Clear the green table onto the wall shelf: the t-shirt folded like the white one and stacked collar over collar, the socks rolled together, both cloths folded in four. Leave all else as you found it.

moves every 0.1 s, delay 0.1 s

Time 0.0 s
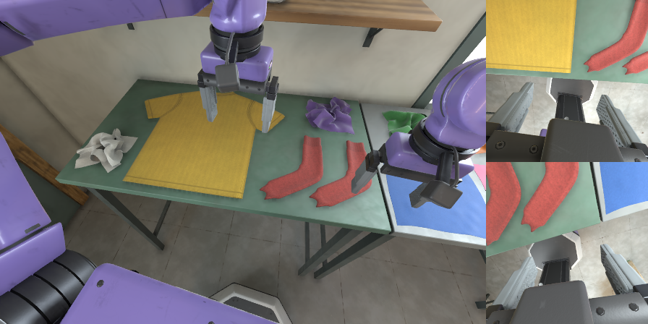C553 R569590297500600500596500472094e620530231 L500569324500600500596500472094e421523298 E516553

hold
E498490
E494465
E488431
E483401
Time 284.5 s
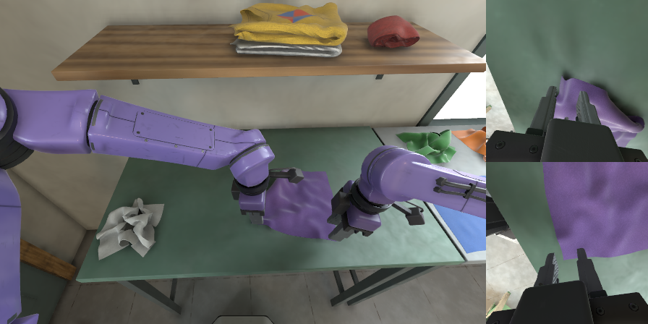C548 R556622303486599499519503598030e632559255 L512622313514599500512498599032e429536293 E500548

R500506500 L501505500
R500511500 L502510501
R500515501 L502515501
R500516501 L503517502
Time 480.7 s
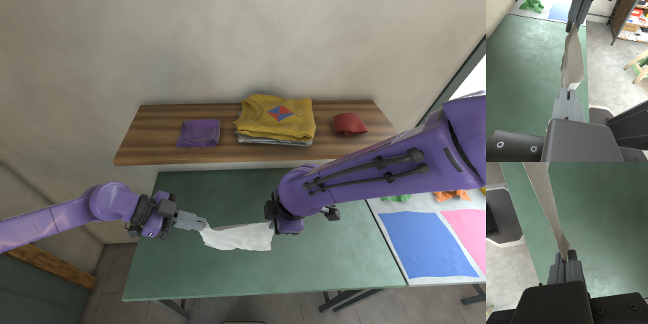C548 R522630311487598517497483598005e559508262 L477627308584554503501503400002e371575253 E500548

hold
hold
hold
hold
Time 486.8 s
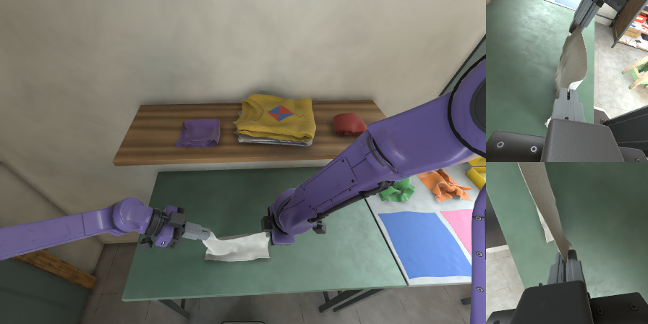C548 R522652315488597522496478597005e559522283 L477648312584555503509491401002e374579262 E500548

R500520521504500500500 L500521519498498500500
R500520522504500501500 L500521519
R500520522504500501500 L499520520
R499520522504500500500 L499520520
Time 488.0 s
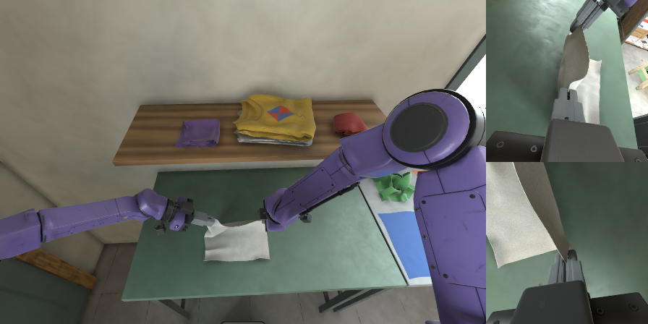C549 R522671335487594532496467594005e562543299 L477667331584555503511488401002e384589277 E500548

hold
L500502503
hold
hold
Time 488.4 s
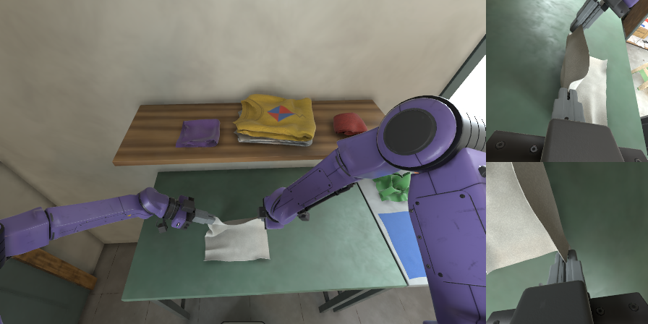C548 R521672337487593533496466594005e562546301 L477669333584555503511488401002e386591279 E500548

hold
R500500502 L499499504502501499500
R500499503500501501500 L499499507503502499500
R500499504 L499498510505503498500
R500499505 L498498510505503498500
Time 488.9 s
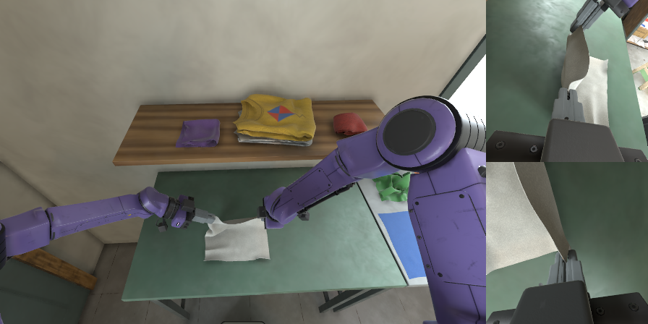C548 R521672338487593533497466594005e562546301 L476669334584554503510490401002e387592279 E500548

R500499505 L498498511506503497500
R500499505499500500500 L498498511506503497500
R500499505 L498498511506503497500
R500499505 L499498511505503498500
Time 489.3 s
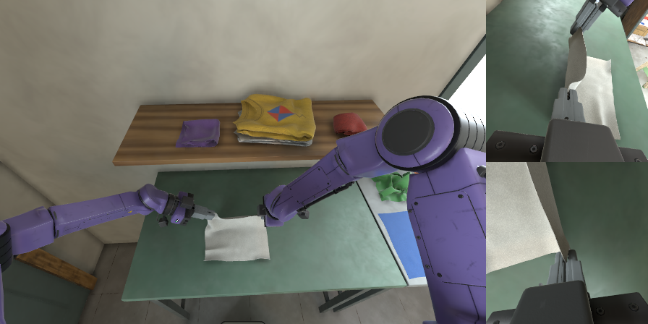C548 R521672339487594533497467594005e560546300 L476668338586551503506496400002e388594279 E500548

L499499508
L500499505502502499500
hold
hold
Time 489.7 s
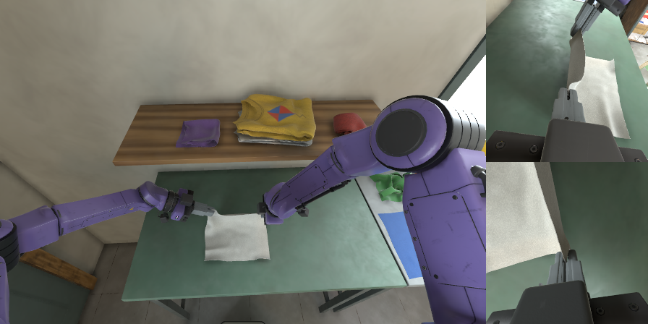C549 R521672340487594532497467594005e559546300 L476668340587550503503500400002e389594280 E500548

hold
hold
R501500498 L500501497503501501500
R501500495 L500501493505503501500
R501501490501500500500 L500501488509505502500
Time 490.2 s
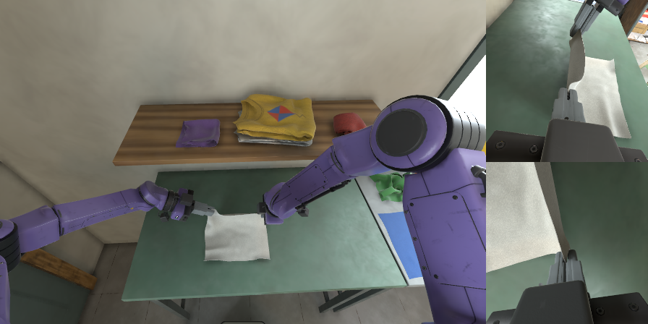C549 R521672340487594532497467594005e559545300 L476668340587550503502501400002e389594280 E500548

R501500487 L500501484513508502500
R501501485502500500500 L500502481515509502500
R501501484502500500500 L501503481516510502500
R500501484502500500500 L500503481516510502500
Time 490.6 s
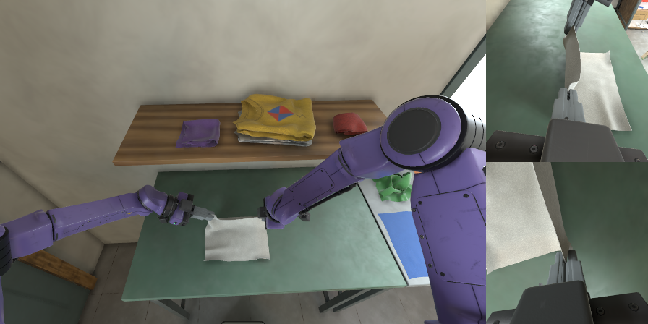C548 R522672336487593534497466594005e565547301 L476668334586551503493516402002e386594277 E500548

R500501484502500500500 L500503482517510502500
R500501485502500500500 L500504482517510502500
R500502485503500500500 L501504482517510502500
R500503485 L501505483516511502500
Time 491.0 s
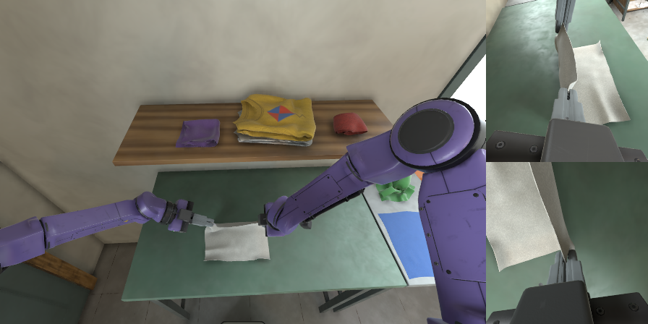C548 R522673331487592536497464593005e569549301 L476670329585553503482533407002e384594274 E500548

R500504486502500501500 L500505484516511503500
R501505486502500500500 L501506485516511503500
R501506486502500500500 L500507485516511503500
R500507486502500500500 L501508485516511503500
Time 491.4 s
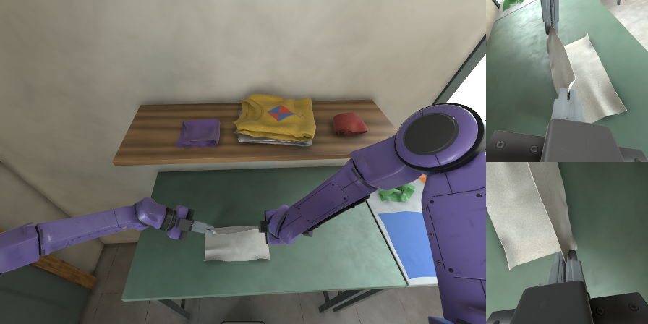C549 R522674327487592538497462592005e572551302 L476671324583555502471548417002e382595272 E500548

R500507486502500500500 L500508486516511503500
R500508487502500500500 L500508486516511503500
R500509487502500500500 L500509487516511503500
R500509489503500501500 L500509487516511503500
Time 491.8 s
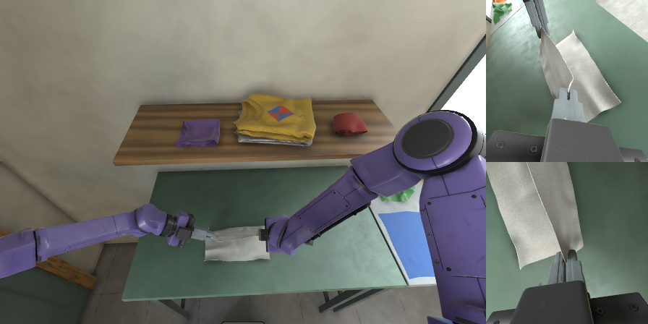C548 R522677323487591540497460591005e573555303 L476674320582557502460560431002e381595270 E500548

R500509489 L501509487516511503500
R501509489502500500500 L500510487516511503500
R501509490502500500500 L500510487515512504500
R501509490 L500511488515512504500
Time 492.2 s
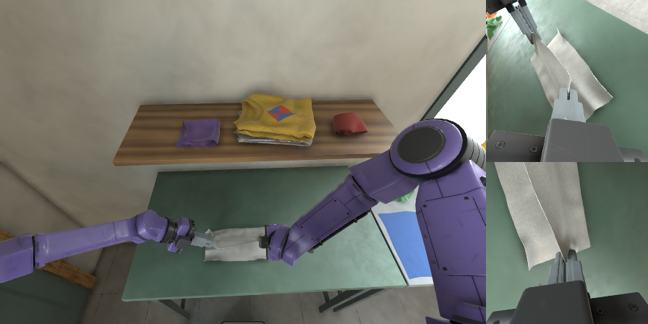C548 R522679319486590542497457590005e574559304 L476677316580560503450569447002e381596269 E500548

R500510491502500500500 L501511488515512504500
R500510492 L501512489515512504500
R500510492502500500500 L501512489515511504500
R500508494 L500510491513510503500
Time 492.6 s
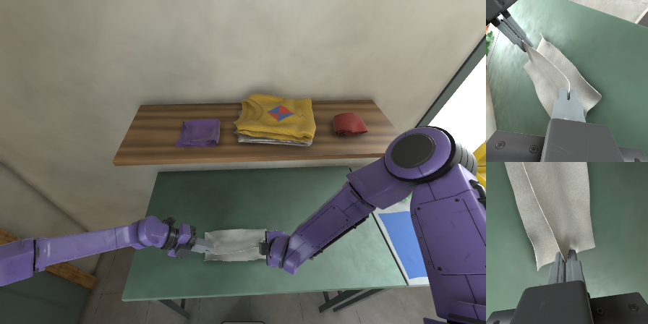C548 R522682317486589543497456590005e575563305 L476680312578562502442573464002e381596268 E500548

R501507495 L500508493510508502500
hold
L500503498503503501500
hold
